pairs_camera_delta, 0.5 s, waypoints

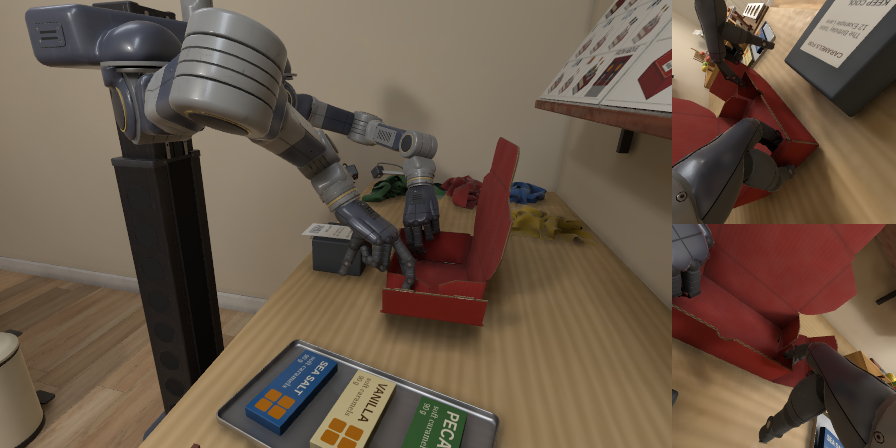R 69 92 660, -3 97 24, 91 12 -39, 96, tips 15 -13 123, 25 107 124, 6 106 125, -10 40 66, -21 39 60. L 194 54 855, 26 89 37, 33 -44 84, 5, tips 16 -36 124, 24 -56 124, 7 -55 124, -11 -44 56, -22 -41 51. Base. Camera 378, -1 -94 -34

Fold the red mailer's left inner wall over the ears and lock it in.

R: position x=+1 y=-6 z=-3 rotation rx=+0.0 ry=+0.1 rz=+0.1 thumb thumb_x=+0 thumb_y=+0 thumb_z=+0 index index_x=-3 index_y=-9 index_z=+2 middle middle_x=+1 middle_y=+0 middle_z=+0 ring ring_x=+0 ring_y=+0 ring_z=+0 little little_x=+0 little_y=+0 little_z=+0 | L: position x=+0 y=+1 z=+0 rotation rx=-0.3 ry=-0.1 rz=+0.2 grip=-5 thumb thumb_x=+0 thumb_y=-15 thumb_z=-5 index index_x=-2 index_y=+8 index_z=-3 middle middle_x=+0 middle_y=+1 middle_z=+0 ring ring_x=+0 ring_y=+1 ring_z=+0 little little_x=+0 little_y=+0 little_z=+1 | base forward=+0 left=+0 turn_left=+0.0
